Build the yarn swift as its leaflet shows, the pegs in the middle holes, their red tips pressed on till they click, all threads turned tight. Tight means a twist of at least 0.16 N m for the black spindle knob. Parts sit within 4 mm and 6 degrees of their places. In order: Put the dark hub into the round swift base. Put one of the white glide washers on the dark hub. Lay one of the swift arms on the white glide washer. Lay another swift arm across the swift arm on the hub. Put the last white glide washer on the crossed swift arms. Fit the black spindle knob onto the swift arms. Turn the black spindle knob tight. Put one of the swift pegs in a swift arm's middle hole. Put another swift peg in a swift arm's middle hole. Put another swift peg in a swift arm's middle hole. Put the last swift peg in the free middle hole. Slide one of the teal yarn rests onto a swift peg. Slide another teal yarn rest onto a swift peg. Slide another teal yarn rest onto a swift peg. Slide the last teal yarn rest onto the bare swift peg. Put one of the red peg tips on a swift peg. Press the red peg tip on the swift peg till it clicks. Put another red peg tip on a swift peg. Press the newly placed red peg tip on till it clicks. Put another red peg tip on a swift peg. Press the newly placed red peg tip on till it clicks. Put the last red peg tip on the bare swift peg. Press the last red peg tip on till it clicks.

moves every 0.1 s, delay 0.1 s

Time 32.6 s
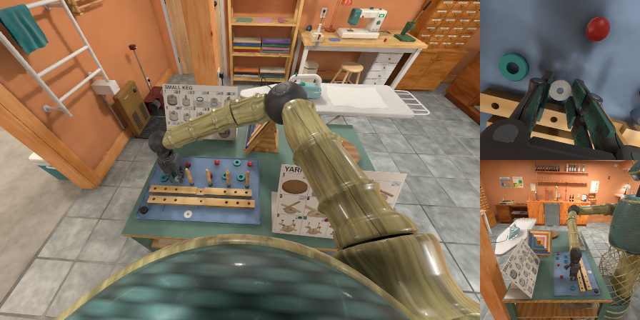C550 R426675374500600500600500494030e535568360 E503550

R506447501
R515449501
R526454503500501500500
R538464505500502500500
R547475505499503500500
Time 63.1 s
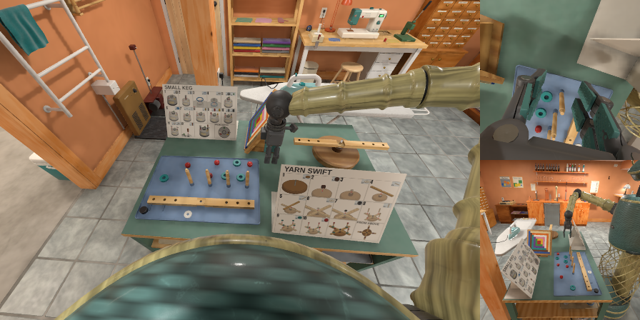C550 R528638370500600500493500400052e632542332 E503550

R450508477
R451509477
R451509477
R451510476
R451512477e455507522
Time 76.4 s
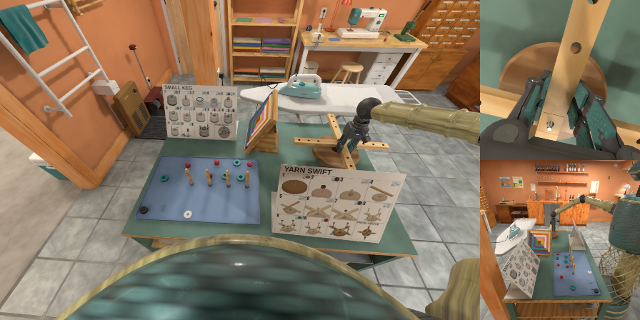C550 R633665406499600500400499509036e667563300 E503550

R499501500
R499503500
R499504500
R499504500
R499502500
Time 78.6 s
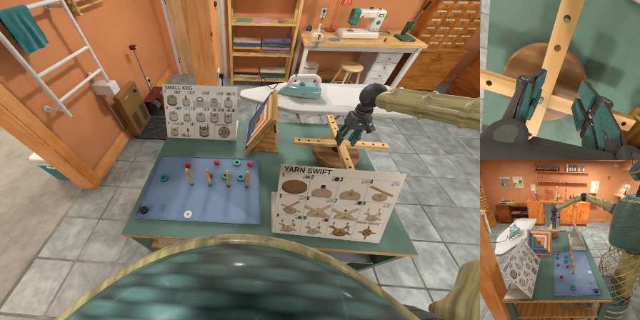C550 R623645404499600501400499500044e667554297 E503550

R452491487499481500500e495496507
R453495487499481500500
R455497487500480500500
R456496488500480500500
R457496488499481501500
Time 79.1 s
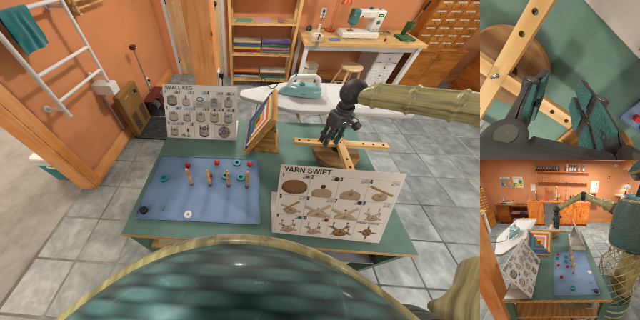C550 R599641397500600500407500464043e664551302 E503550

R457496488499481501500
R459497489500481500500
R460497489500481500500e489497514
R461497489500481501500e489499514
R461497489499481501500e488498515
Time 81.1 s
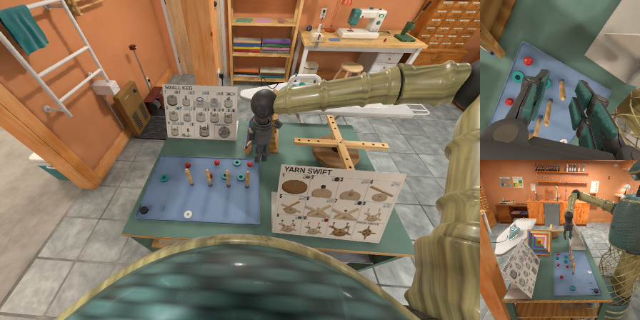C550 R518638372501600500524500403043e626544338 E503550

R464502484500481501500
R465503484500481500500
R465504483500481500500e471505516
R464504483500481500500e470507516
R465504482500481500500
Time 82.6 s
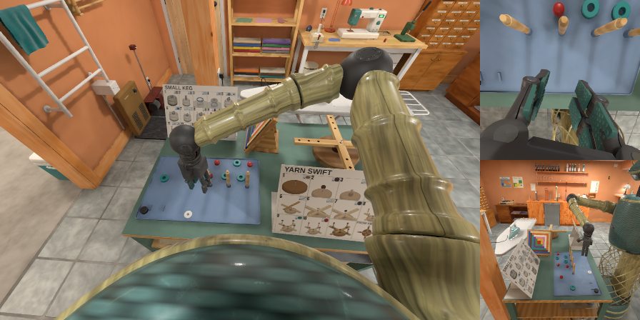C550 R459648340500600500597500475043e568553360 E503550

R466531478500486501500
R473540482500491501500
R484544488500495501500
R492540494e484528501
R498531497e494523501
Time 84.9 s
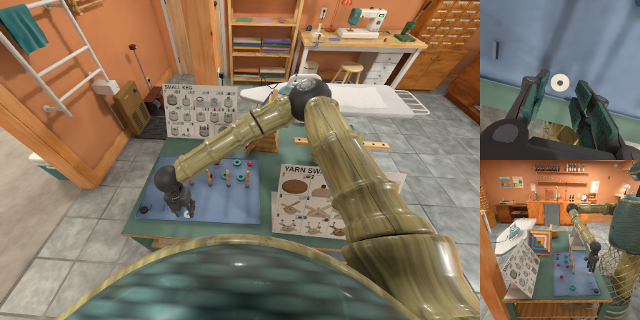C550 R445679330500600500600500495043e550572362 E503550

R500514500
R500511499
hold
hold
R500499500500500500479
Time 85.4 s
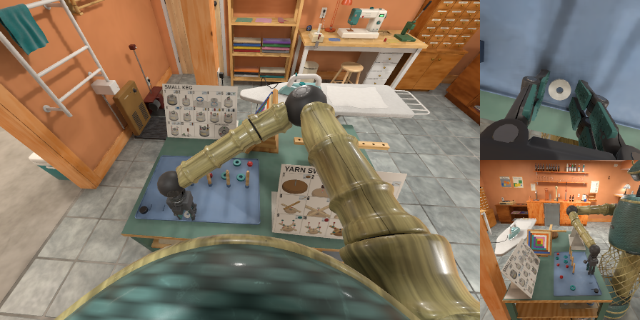C550 R445685330500600500600500495043e549575362 E503550

hold
hold
hold
hold
hold
R499492500
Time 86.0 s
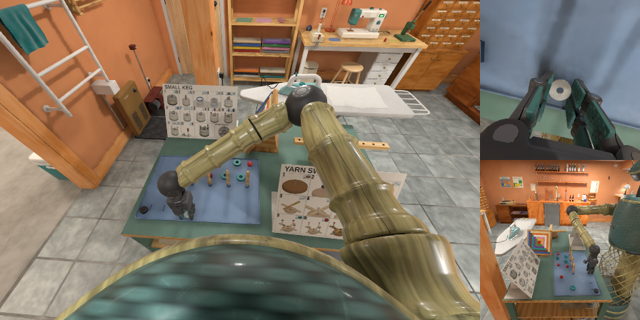C550 R445684331500600500600500495030e549575362 E503550

R500483500500500500490
R501471500
R503462501e511477500
R510455506e518473499
R519453509500501499500e526470498
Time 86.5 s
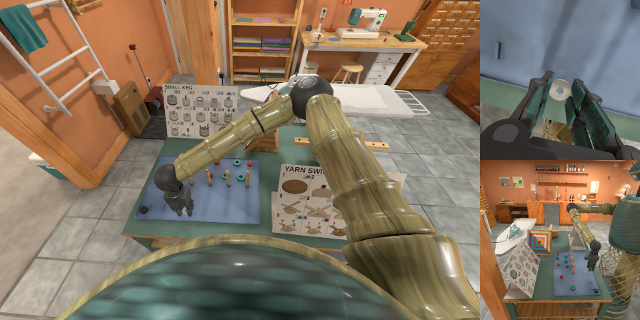C550 R446671331500600500600500495029e554565362 E503550

R528457513500502499500e537472497
R536465517500503500500
R542474520499504500500
R545479521499504500500
R547482523500504499500
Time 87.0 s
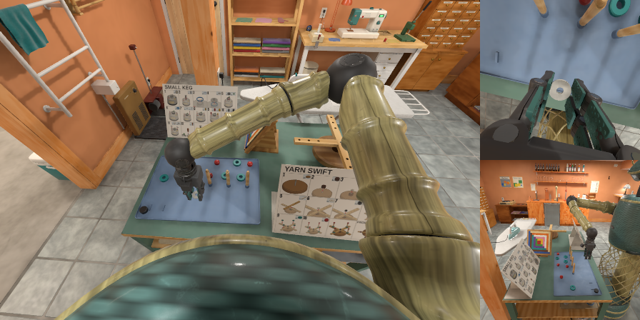C550 R464651339499600500599501490029e578552358 E503550

R547484522500504499500
R548486522500504499500e552493485
R548487522500504499500
R548487523500504500500
R547487523500505500500
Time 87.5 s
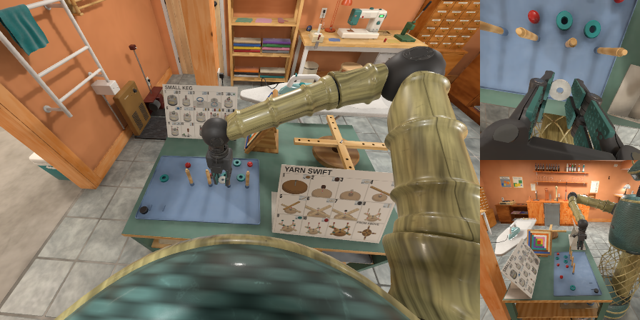C550 R489644351500600500598501482029e607548349 E503550

R547488522500505499500
R548489523500505499500
R548491523500505499500e543500475
R549491523500505499500
R549492523500505500500
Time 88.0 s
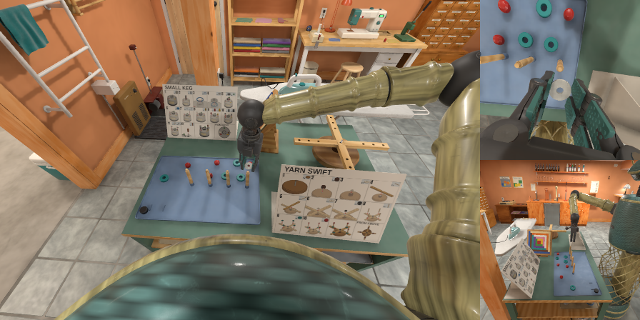C550 R516637364500600500596500473029e630546335 E503550

R548492523500505500500
R548493523500505499500
R549494523500505499500e529504475
R549495523500505499500e527506476
R549497523500505500500e525504476
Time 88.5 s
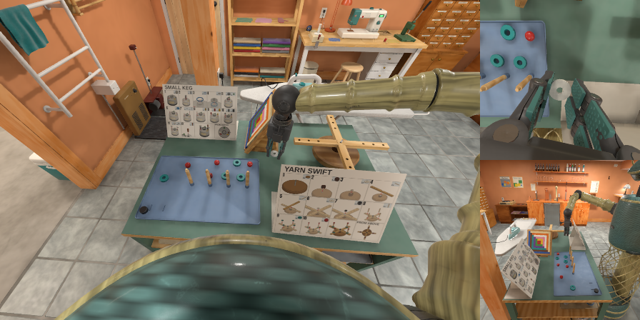C550 R543634376499600500593501465029e648547321 E503550

R548497523500505500500e522504478
R549497523500505499500e520505479
R549498524501505499500e517505481
R549499524501505499500e516506482
R549499523500504499500
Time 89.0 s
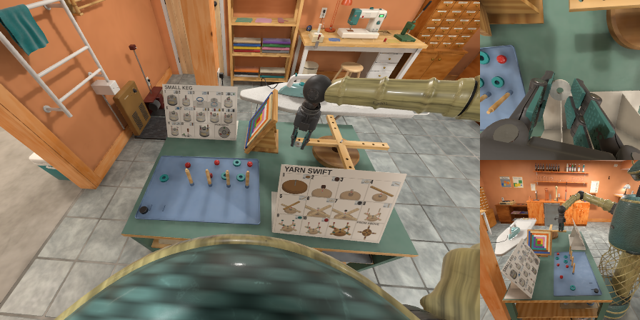C550 R569632389499600500590501456029e658550310 E503550

R549498523500504499500
R548498523501505500500
R548498523501505500500
R549498523500504499500
R549498524500504499500
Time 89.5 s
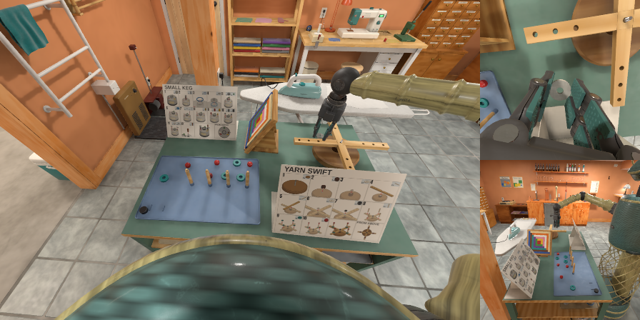C550 R596632401499600500586501449029e663552303 E503550

R548499523500504499500
R548499523501504499500e503508498
R547503523501504499500
R546510522501503499500
R538521519501502499500
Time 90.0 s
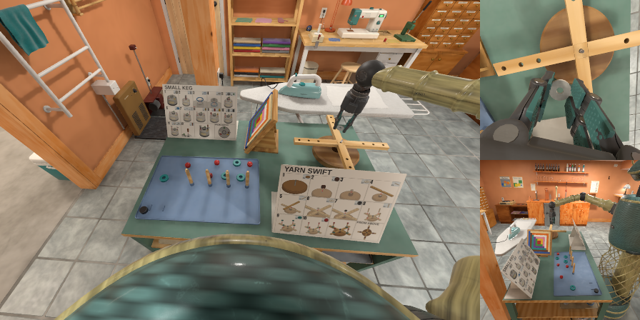C550 R623632413499600500582501442029e664555303 E503550

R530533515500502500500
R518538509
R508538505501500499500
R501530501
R498519500
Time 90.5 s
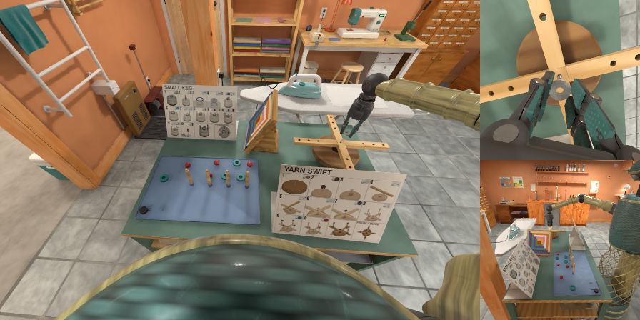C550 R635650419499600500581500441029e662562306 E503550

R498508499
R499503499
hold
hold
hold
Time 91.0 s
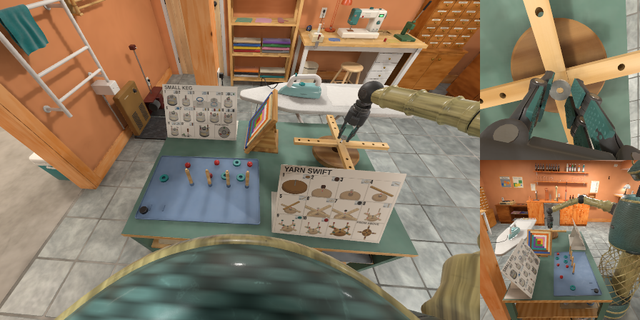C550 R635654419500600500581500441029e663563306 E503550

hold
R498498500
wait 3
R499505500
R499510500
R499513500
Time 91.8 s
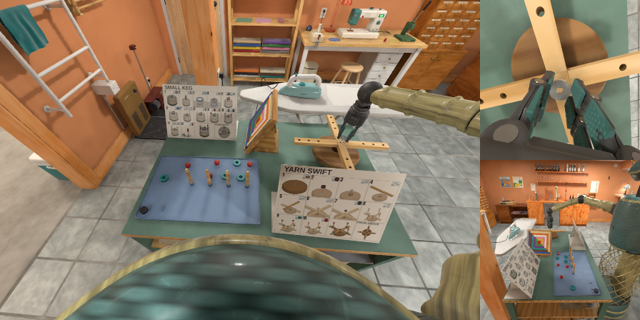C550 R634656419500600500581500441029e662564307 E503550

R499512500
R499511499
R499509499
R499505500
hold
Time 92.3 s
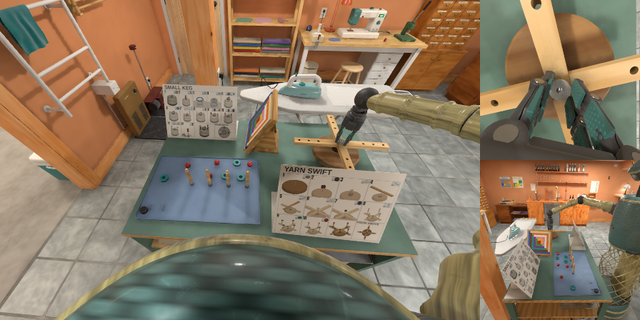C550 R634661419500600500581500441029e662566308 E503550

R499501500
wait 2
R499499500500500501500
R500497500
R500499500499500501500
R499501499
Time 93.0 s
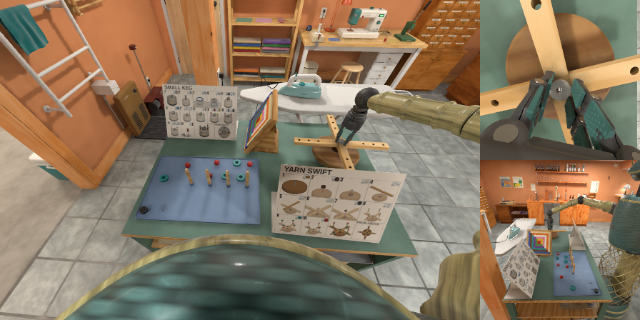C550 R634661419498600500581501441029e662566308 E503550

R499502499500500500500
hold
hold
hold
R499500500
R499501500500500500514
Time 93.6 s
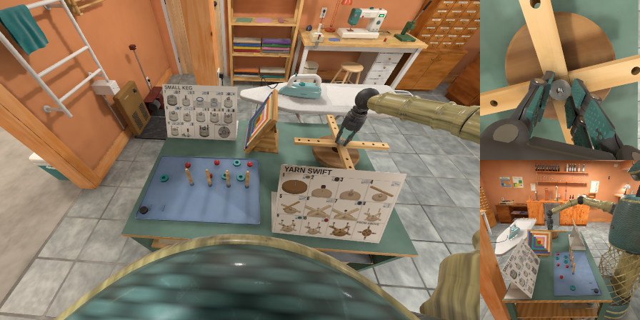C550 R634662419498600500581501441029e662566308 E503550

R499501500
hold
hold
R499499500
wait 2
R499492500
R497482499
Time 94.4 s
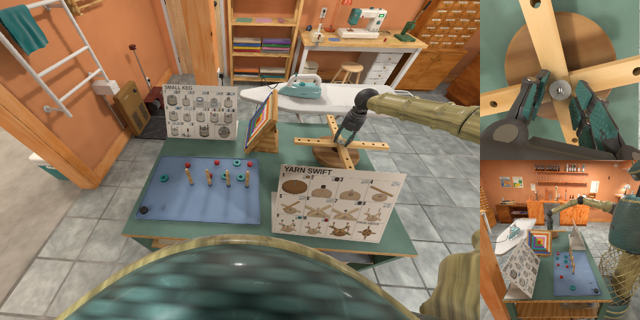C550 R634661419498600500581501441043e662566308 E503550

R493469498
R487462495
R474464491
R463471486e502489495
R454483484500499500500
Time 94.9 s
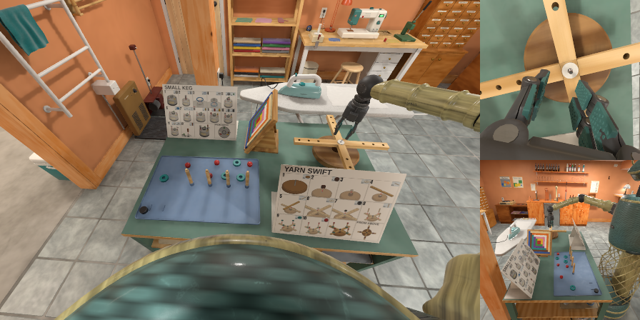C550 R624644416499600500581501441043e663559305 E503550

R449493482
R446500481499499500500
R446502480499499500500
R445502481
R446502481500498501500e491499512
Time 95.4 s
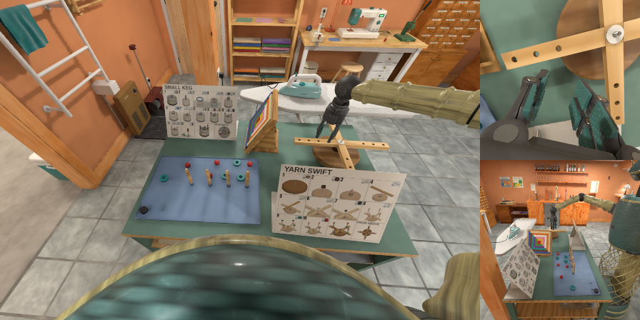C550 R596643406499600500582501442043e660555308 E503550

R446502481e490500513
R446502480
R446502481499499500500
R446502481499498500500
R446502481
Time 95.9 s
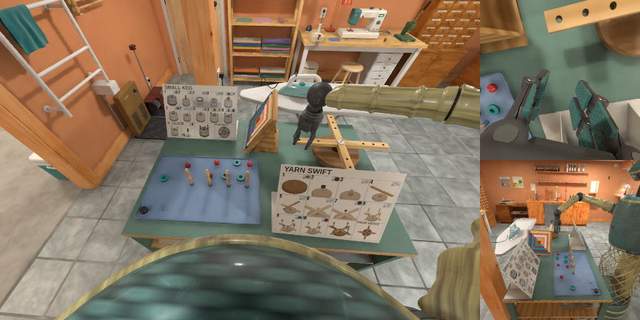C550 R567644396499600500583500445043e653553317 E503550

R446502480500499501500e481498520
R446502481500499501500e478499522
R447502481500498500500e474499524
R447502481
R446502481500499500500
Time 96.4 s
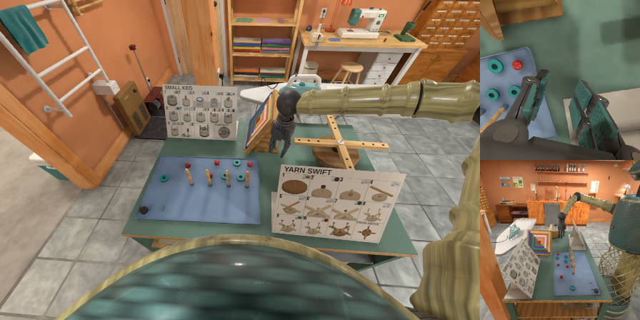C550 R538646385500600500585500447043e639552330 E503550

R447502481500498501500
R447502480
R446502481500499500500e464500524
R446502481500498500500
R446502481
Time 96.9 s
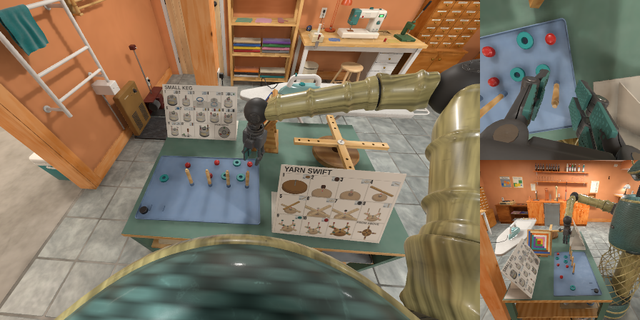C550 R510647375500600500586500449043e619551343 E503550

R447502481500499500500
R447502480500499500500
R446502480e454504519
R446502481500498501500
R447502482
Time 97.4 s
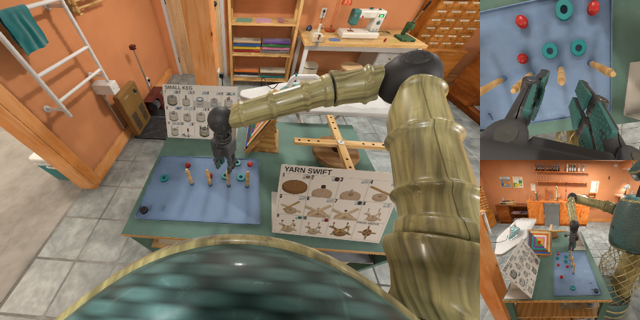C550 R481648365500600500587500451043e594552354 E503550

R447502481
R446502480500499500500
R447502481500498500500
R447502481
R448502481500499501500e450508504
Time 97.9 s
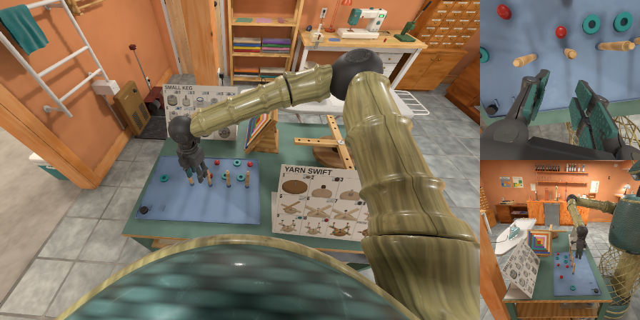C550 R452649355500600499588499453043e566553360 E503550

R447503480e449509502
R447503480501498500500e449508500
R447501481
R447502481
R447503481500499501500
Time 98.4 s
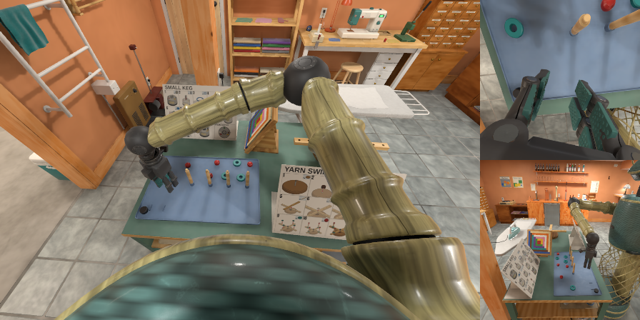C550 R424651344501600500589499455043e537557359 E503550

R447506481
R449511482500499501500
R456523484
R465534487501499501500
R478540492
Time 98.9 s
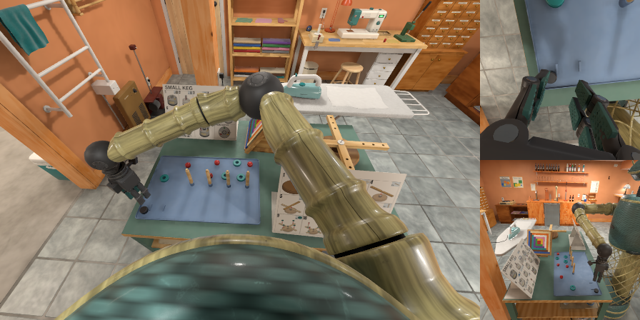C550 R399660335501600499590499457043e512566354 E503550

R490540497
R498532500
R500521500
R501510500
R500504500500500500500
